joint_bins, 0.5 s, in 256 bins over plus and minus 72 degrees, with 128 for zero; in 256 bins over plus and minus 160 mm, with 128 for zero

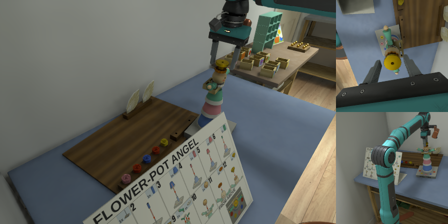R joints -1 0 88 1 88 78, 672 18 308, 6 2 -100, 97 24 6, 58. Base. Camera 309 607 586, 59 -56 -58, -68 -73 1

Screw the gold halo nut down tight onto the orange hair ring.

128 128 128 128 128 128 42 128 128 128
